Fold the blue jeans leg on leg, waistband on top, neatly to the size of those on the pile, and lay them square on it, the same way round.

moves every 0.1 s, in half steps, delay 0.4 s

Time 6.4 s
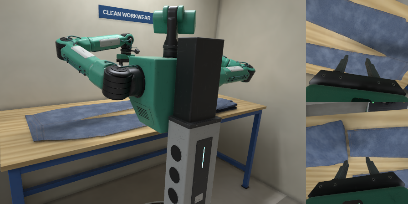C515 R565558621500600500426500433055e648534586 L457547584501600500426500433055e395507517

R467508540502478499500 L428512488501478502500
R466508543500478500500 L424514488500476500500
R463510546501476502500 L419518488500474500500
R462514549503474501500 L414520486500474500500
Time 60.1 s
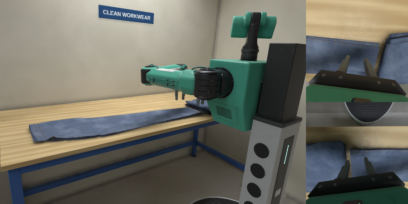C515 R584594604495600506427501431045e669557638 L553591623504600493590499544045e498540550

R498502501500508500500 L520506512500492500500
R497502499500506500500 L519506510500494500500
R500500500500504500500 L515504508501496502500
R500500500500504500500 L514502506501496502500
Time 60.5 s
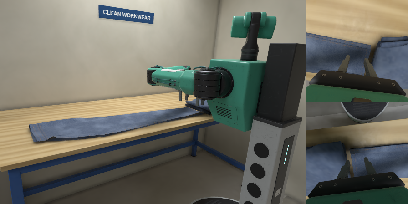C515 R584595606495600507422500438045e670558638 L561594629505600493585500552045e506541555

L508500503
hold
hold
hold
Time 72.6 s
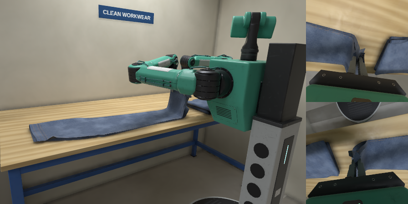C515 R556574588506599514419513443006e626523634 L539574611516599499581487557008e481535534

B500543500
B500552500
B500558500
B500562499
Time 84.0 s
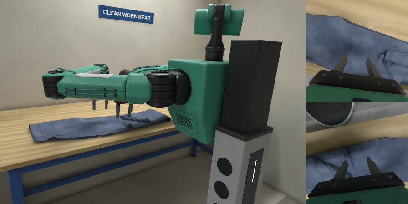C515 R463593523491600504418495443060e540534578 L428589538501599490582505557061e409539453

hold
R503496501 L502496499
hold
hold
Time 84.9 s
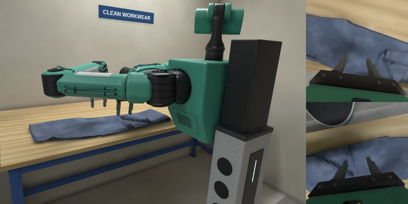C515 R464591524491600504418495443060e541532579 L426586538501599490582505557061e409538452

R522498529499486498500
R525500535499482498500
R526500541499478498500
R528500546500476496500
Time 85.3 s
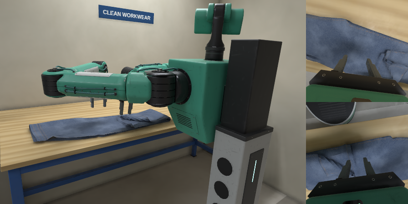C515 R465591526491599504420495440040e543532581 L426586538501599490582505557061e409538452

R531500551500474496500
R530500554498472496500e542500528
R528500555498472496500
R528502553500472496500
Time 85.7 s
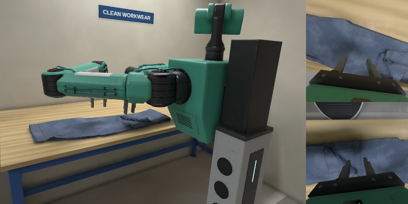C515 R470591534492600502429495429040e550533587 L427586538501599490582505557061e409538452

R527504552500474496500
R522508547499476498500
R518516540497478499500
R516524535497482499500
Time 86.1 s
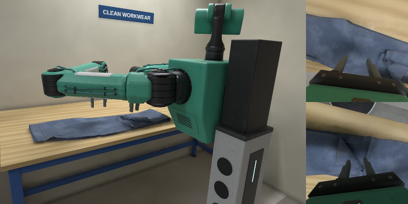C515 R476591545495600499445496416040e559533593 L427586538501599489582505557061e409538452

R512526528497484499500
R509524522499488498500
R506520517500490500500
R506514511500492500500
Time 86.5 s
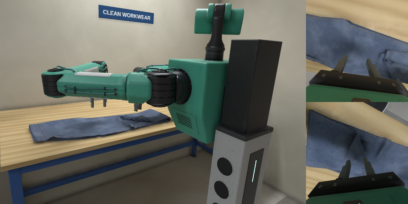C515 R481594556497600497462496408040e566535597 L427586538501599490582505557061e409538452

R505508509
R503504505500498500500
hold
hold
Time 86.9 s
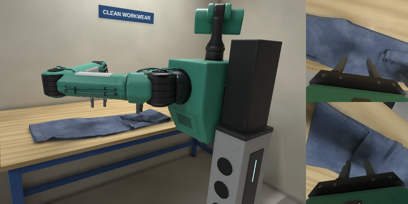C515 R483599561498600496472495404040e569539598 L426586538501599490582505557061e409538452

hold
R503502501
R504508503
R505514504
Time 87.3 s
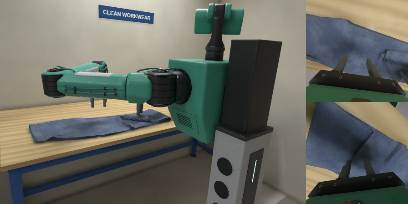C515 R483601562499600495474495404040e570540598 L426586538501599490582505557061e409538452

R505518506
R505518504
R504512503
Re500500500
hold
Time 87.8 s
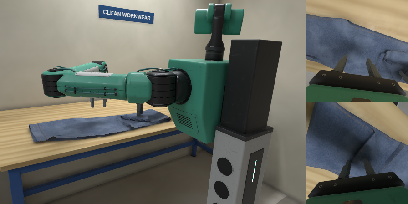C515 R483603563498600495474495404040e570541598 L427586538501599490582505557061e409538452

R502498499
hold
hold
R504500498
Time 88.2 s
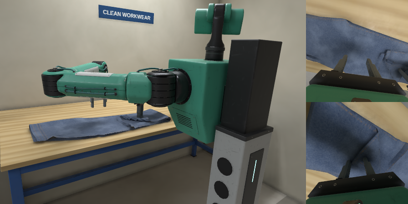C515 R483606564499600495474495404040e571542598 L427586538501599489582505557061e409538452

hold
R502502499
hold
R502502499
hold
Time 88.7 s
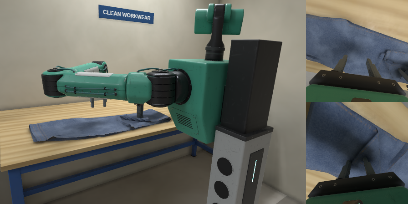C515 R483606564499600495474495404040e571542598 L426586538501599490582505557061e409538452

hold
R503500501
R503502501
hold
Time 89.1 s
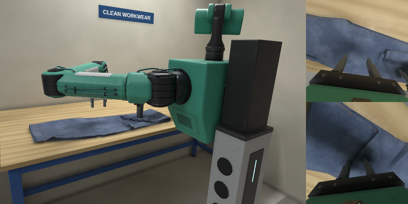C515 R483607564499600495474495404040e571542598 L426586538501599490582505557061e409538452

hold
hold
R502500499500500500497
R503500496
R502500495500500500497
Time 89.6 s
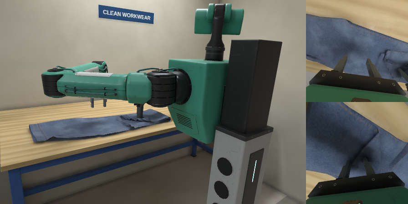C515 R483607564499600495474495404040e571543598 L427586538501599490582505557061e409538452

R502498495
R502498495498500501497
R502500495
R502500495500500500497
hold
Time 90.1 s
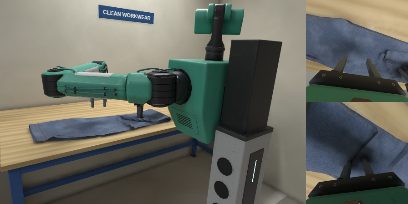C515 R483607563499600495474495404035e570543598 L427586538501599490582505557061e409538452

R500500496500500500497
R500500496
R502500495500500500497
R502498495
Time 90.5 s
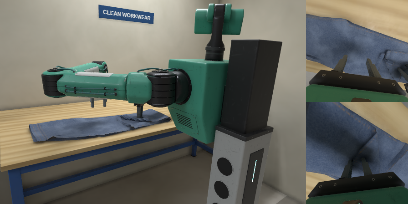C515 R483607562499600495474494404029e570543598 L427586538501599489582505557061e409538452

R502500495501500502497
hold
R503500496500500500497
R500498496
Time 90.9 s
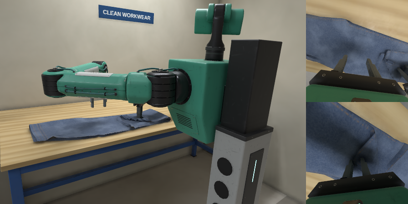C515 R483607561499600495474495404023e569543598 L427586538501599490582505557061e409538452

R500500496500500500497
R502500495
R503500496500500500497
hold
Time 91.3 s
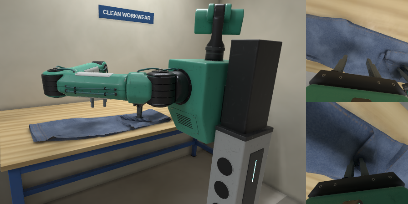C515 R483607561498600495474495404017e569543598 L427586538501599490582505557061e409538452

R502500499500500500497
hold
R502500499500500500497
hold
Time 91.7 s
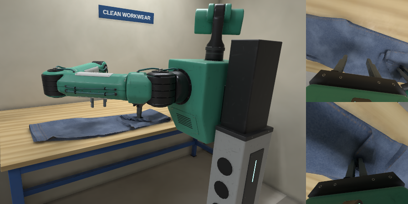C515 R482608560499600495474495404012e569543597 L427586538501599490582505557061e409538452

hold
hold
hold
hold
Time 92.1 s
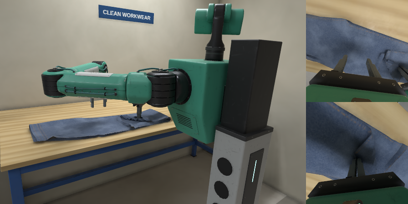C515 R482608560499600495474495404004e568543597 L427586538501599490582505557061e409538452

R504496498
R503490496
R502486495503500501500
R501484493
R500482491502500499500
R499478489504500498500
R499474485504500500500
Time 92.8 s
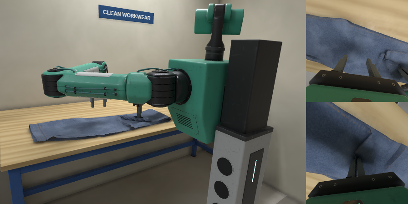C515 R482606559499600495474495404004e568543597 L426586538501599489582505557061e409538452

R498472479506500499500
R495474473508500498500
R493476465510500497500
R492478459512500498500
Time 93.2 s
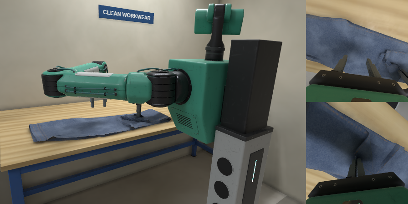C515 R482602557499600498474498404004e566541597 L426586538501599489582505557061e409538452

R491482453514500497500
R490492451512500496500
R490502454510500497500
R490510455508500498500e459494469
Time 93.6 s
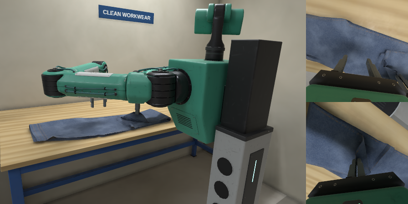C515 R480597551501600504474504404004e561537594 L426586538501599489582505557061e409538452

R492516459508500498500
R495518464506500499500
R496518471506500499500
R498516479
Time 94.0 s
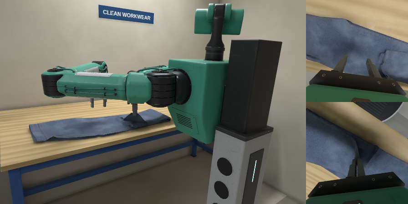C515 R477597541503599513474513404004e551534588 L426586538501599489582505557061e409538452

R498516483503500501500
R498514488503500501500
R499512489
R500508491
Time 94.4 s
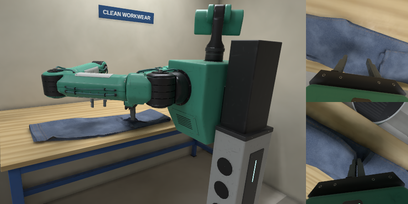C515 R475601533505598518474519405004e544534582 L427586538501599490582505557061e409538452

R501506493
hold
R502500499502500499500
hold
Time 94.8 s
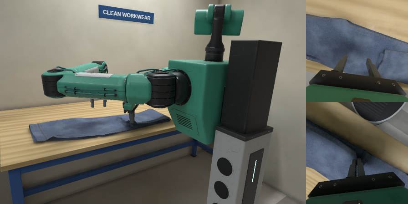C515 R474604531505598519474520406004e542535580 L426586538501599490582505557061e409538452

hold
hold
R503498501500500500523
hold
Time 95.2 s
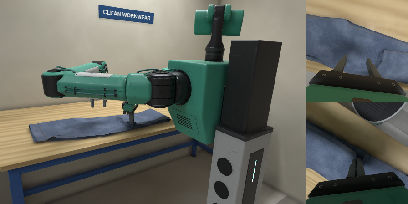C515 R474605530505598520474521406004e541536579 L427586538501599489582505557061e409538452

hold
R504498498
hold
R502498499498500501500
R501500497495500503500
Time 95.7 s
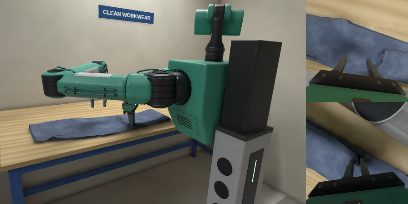C515 R474605530505598520474521406027e541536579 L426586538501599490582505557061e409538452

R502502495493500504500
R501502493492500502500
R500500487488500502500
R498500479484500504500
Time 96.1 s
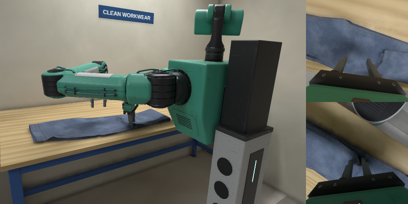C515 R474605530505598520474520406027e541536579 L426586538501599490582505557061e409538452

R495500469482500505500
R491496457480500506500
R489480449482500505500
R489464449488500504500
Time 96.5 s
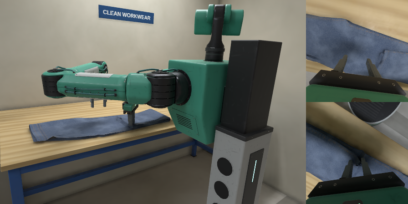C515 R474605529504599513474513404027e542538580 L427586538501599490582505557061e409538452

R493450465495506503500e487480489
R497442486498514501500e493464495
R498444505502520499500e497464499
R496454513504520498500e500480500
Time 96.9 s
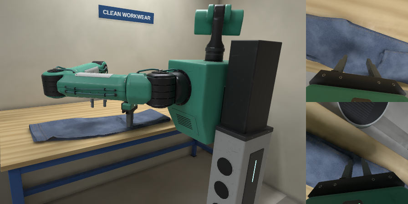C515 R471604520500600499474499404027e542543580 L427586538501599489582505557061e409538452

R494464519502518499500e500484500
R495474521502516499500
R495480521502514499500
R496486518502510499500
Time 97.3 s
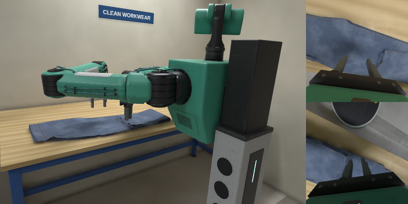C515 R470593516499600498465497406027e540536578 L427586538501599489582505557061e409538452

R497490515501508502500
R497492513501506502500
hold
hold
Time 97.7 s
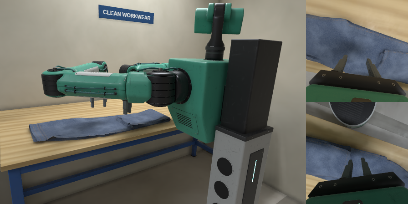C515 R468587520500600499453499411027e541533579 L427586538501599489582505557061e409537452

hold
R507498505500498500522 L503496501500500500489
R513498511500496500500
R515498515500494500500 L505498502502502499500
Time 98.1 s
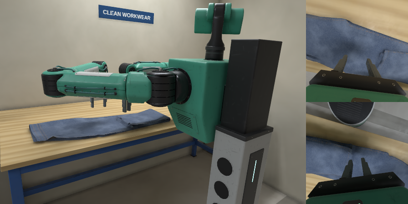C515 R467586523499600500450499414027e541532579 L427586538501599489582505557061e409537452

R516498514500492500500 L505498502
R517498516500492500500 L505498502
R518498518500492500500 L505496502501502502500
R520496521500492500500 L506496503503502501500
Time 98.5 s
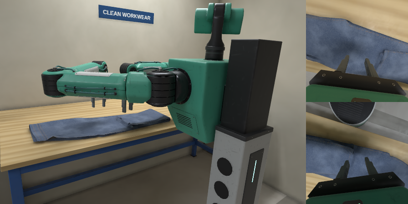C515 R469586525500600500451500413049e542532580 L427586538501599490582505557050e409537452

R521496523500490500500 L506498503502502499500
R525496526500488500500 L506498503502504499500
R526498529500488500500 L508496503
R528496533502486499500 L509496504502502499500
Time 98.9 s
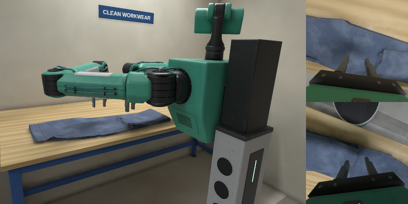C515 R472585529500600500457499410049e546532583 L427586538501600491583505555050e409537452

R531496538502484499500 L510498506502504499500
R533496542500482500500e541496526 L510498506502504499500
R535496545500480500500 L513496507504504498500
R536496549500478500500 L514496509504506500500
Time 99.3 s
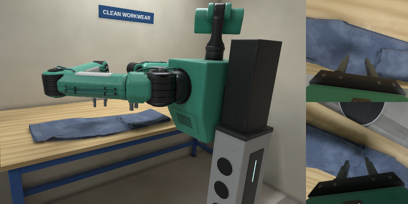C515 R477585535500600500465499406049e552533588 L428585539501600492584503554050e409538453

R536496551500476500500 L514496509504506500500
R535498554500474500500 L517498511504506498500
R534496557500474500500 L520498512504506498500
R532496558502472499500 L520498512504506498500
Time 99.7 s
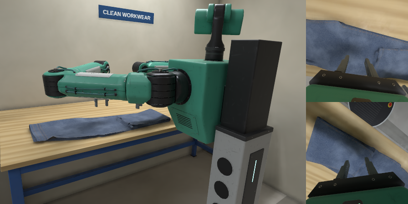C515 R484585544500600500479500402049e560532593 L430585541502600494586501551050e409538453

R529496560502470499500 L523498513504506498500
R523498558500468500500 L523498515504508498500
R520498560500466500500e532498510 L524498517506508499500
R512498559502466499500e527496509 L527496518506508499500e503496514
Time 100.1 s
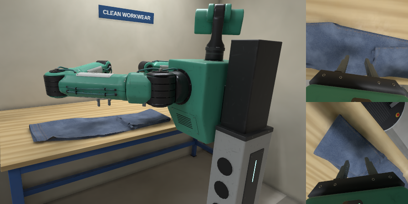C515 R491584556500600500499500400049e571533599 L433585544503600497588499547050e409539455

R504496561500464500500e521500505 L532496517505508497500e506496520
R501498563500464500500 L533496521505508497500
R498500566500464500500 L537500524505508497500
R493498569500464500500 L541498526506508499500
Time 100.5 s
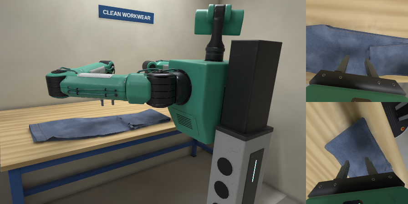C515 R495584569500600500524500403049e581533602 L438585547504600500591496542050e410540457

R489498571502462499500 L545498526506508499500
R488498567503462501500 L545498526505508497500
R486498564501464502500 L545498526505508497500
R483498558501464502500 L542498525505508497500
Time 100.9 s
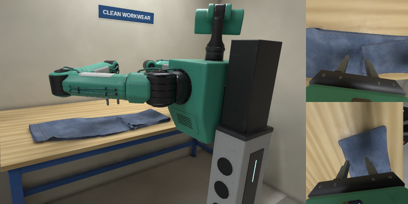C515 R495584584500600499549499413049e585533604 L446585552506600504593493536050e411539462

R482498552502464499500e478492493 L541498524505508497500
R480498544502464499500 L539498523504508498500
R481496537500466500500 L536498522504508500500
R483498529495470498500 L532496519506508499500
